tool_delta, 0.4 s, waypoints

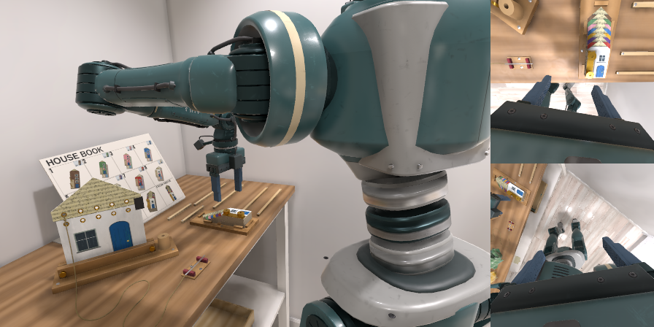R 289 -40 723, 0 100 0, 94 0 34, 110. L -64 293 747, -1 100 1, 62 0 78, 78. Base. Camera 438, -1 27 96, 100 5 0

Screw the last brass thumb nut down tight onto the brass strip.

R500500500 L477483472501500500503 B500500500
